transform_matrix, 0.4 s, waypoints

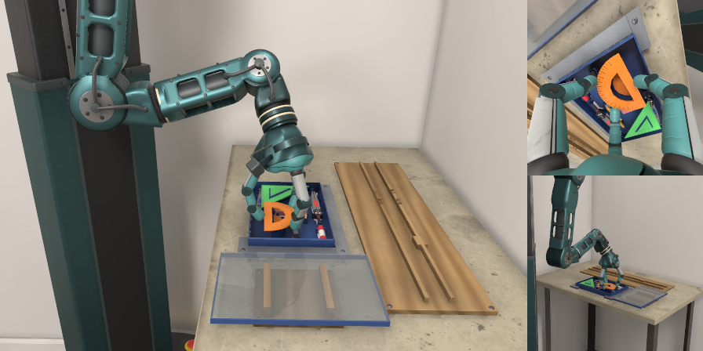R 277 129 35, 2 2 -100, -95 31 -1, 62, tips 0 -38 152, 34 20 152, -34 20 152. Base. Camera 722 -433 427, -60 69 -41, 75 66 2
matrix: -0.314 -0.949 0.023 0.277 -0.949 0.315 0.025 0.129 -0.031 -0.014 -0.999 0.035; gripper: 0.062; thumb: 0.000 -0.038 0.152; index: 0.034 0.020 0.152; middle: -0.034 0.020 0.152
base: 0.000 0.000 0.000

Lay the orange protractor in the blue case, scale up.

matrix: -0.316 -0.948 0.027 0.278 -0.948 0.317 0.023 0.130 -0.030 -0.018 -0.999 0.021; gripper: 0.047; thumb: 0.000 -0.032 0.151; index: 0.025 0.014 0.150; middle: -0.026 0.017 0.150
